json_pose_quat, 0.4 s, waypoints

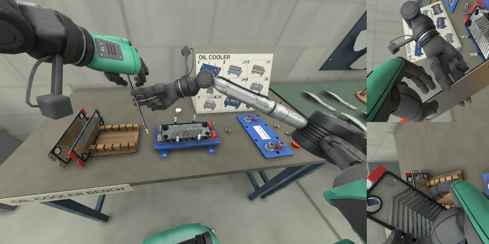R 498 39 1074, -19 98 2, 66 15 -74, 81, tips 14 -1 125, 24 94 125, 6 95 125, -10 43 56, -22 42 51. L 485 39 1135, 68 7 -73, -14 99 -4, 18, tips 15 -30 125, 24 -63 126, 7 -63 126, -10 -41 66, -22 -40 59. Base. Head -14 37. Camera 141 -21 1295, 69 -19 -70, -24 -97 3
{"right": {"position": [0.498, 0.039, 1.074], "rotation": [0.688, -0.624, -0.317, -0.194], "gripper": 0.081, "thumb": [0.014, -0.001, 0.125], "index": [0.024, 0.094, 0.125], "middle": [0.006, 0.095, 0.125], "ring": [-0.010, 0.043, 0.056], "little": [-0.022, 0.042, 0.051]}, "left": {"position": [0.485, 0.039, 1.135], "rotation": [0.364, -0.073, 0.928, 0.007], "gripper": 0.018, "thumb": [0.015, -0.030, 0.125], "index": [0.024, -0.063, 0.126], "middle": [0.007, -0.063, 0.126], "ring": [-0.010, -0.041, 0.066], "little": [-0.022, -0.040, 0.059]}, "base": [0.000, 0.000, 0.000], "head": [-0.243, 0.648]}

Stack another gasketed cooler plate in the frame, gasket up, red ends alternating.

{"right": {"position": [0.492, -0.001, 1.061], "rotation": [0.581, -0.683, -0.411, -0.164], "gripper": 0.067, "thumb": [0.016, 0.014, 0.126], "index": [0.023, 0.085, 0.126], "middle": [0.006, 0.087, 0.125], "ring": [-0.010, 0.043, 0.055], "little": [-0.021, 0.042, 0.051]}, "left": {"position": [0.455, 0.093, 1.156], "rotation": [0.363, -0.067, 0.929, 0.004], "middle": [0.007, -0.062, 0.126], "ring": [-0.010, -0.040, 0.066], "little": [-0.021, -0.039, 0.060]}}
